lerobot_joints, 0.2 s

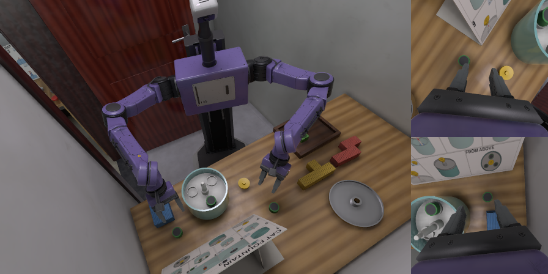R joints 114 44 69 78 81 82 -15, 654 -254 153, 33 14 -93, 39 -92 0, 66. L joints 100 42 85 91 74 79 -21, 605 124 124, 29 -31 -91, -73 -68 0, 48. Torso joints 662. Base. Camera 976 -56 983, -61 -3 -79, 14 98 -14
{"right_j1.pos": 113.9, "right_j2.pos": 44.0, "right_j3.pos": 68.9, "right_j4.pos": 77.6, "right_j5.pos": 81.0, "right_j6.pos": 81.7, "right_j7.pos": -15.1, "right_grip.pos": 71, "left_j1.pos": 100.5, "left_j2.pos": 42.2, "left_j3.pos": 85.0, "left_j4.pos": 91.0, "left_j5.pos": 74.4, "left_j6.pos": 79.1, "left_j7.pos": -20.7, "left_grip.pos": 51, "t1.pos": 661.8, "forward.pos": 0.0, "left.pos": 0.0, "turn_left.pos": 0.0}

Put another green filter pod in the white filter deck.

{"right_j1.pos": 107.4, "right_j2.pos": 45.6, "right_j3.pos": 69.4, "right_j4.pos": 76.1, "right_j5.pos": 81.3, "right_j6.pos": 72.4, "right_j7.pos": -15.0, "right_grip.pos": 71, "left_j1.pos": 100.5, "left_j2.pos": 42.2, "left_j3.pos": 85.0, "left_j4.pos": 91.0, "left_j5.pos": 74.4, "left_j6.pos": 79.1, "left_j7.pos": -20.7, "left_grip.pos": 51, "t1.pos": 661.8, "forward.pos": 0.0, "left.pos": 0.0, "turn_left.pos": 0.0}
